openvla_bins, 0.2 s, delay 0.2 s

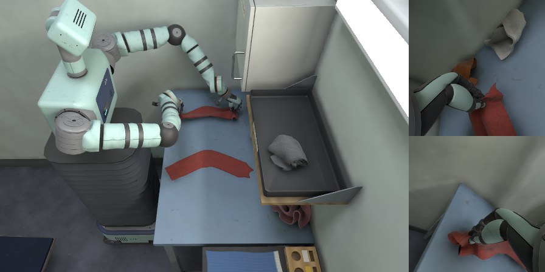R -135 -125 1428, 2 63 78, 39 -72 57, 0, tips 10 32 106, 18 41 105, 4 45 106. L 158 -129 1422, 3 63 78, -100 4 0, 0, tips 12 -31 105, 17 -43 105, 3 -43 106. Base. Camera 1072, -2 -63 -77

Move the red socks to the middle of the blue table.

129 136 105 128 128 128 0 128 128 128 128 128 128 128 128 128 127 136 105 128 128 128 2 128 128 128 128 128 128 128 128 128 128 128 128
